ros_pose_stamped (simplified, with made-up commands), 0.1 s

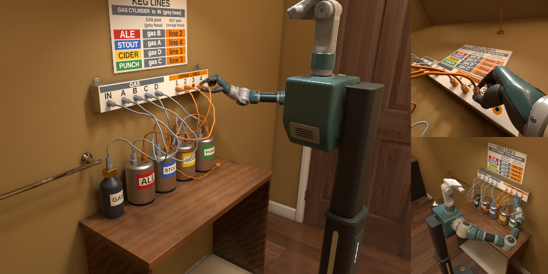R 680 -80 450, 61 77 -19, -4 26 96, 4, tips 16 34 124, 15 61 126, 7 45 62, -10 44 55, -22 43 50. Base. Camera -442 1031 727, 67 -67 -32, -71 -71 1
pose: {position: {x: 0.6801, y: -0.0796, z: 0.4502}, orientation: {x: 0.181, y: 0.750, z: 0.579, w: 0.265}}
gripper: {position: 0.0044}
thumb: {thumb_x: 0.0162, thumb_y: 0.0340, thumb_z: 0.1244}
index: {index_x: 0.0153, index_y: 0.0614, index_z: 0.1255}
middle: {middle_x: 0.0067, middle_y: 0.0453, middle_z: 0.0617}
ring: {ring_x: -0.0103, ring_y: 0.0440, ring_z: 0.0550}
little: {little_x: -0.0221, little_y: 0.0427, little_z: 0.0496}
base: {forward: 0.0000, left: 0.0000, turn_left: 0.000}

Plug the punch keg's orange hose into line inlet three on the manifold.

pose: {position: {x: 0.6801, y: -0.0793, z: 0.4505}, orientation: {x: 0.182, y: 0.750, z: 0.579, w: 0.265}}
gripper: {position: 0.0000}
thumb: {thumb_x: 0.0189, thumb_y: 0.0548, thumb_z: 0.1170}
index: {index_x: 0.0184, index_y: 0.0422, index_z: 0.1183}
middle: {middle_x: 0.0066, middle_y: 0.0448, middle_z: 0.0619}
ring: {ring_x: -0.0105, ring_y: 0.0440, ring_z: 0.0552}
little: {little_x: -0.0214, little_y: 0.0423, little_z: 0.0499}
base: {forward: 0.0001, left: 0.0000, turn_left: 0.000}
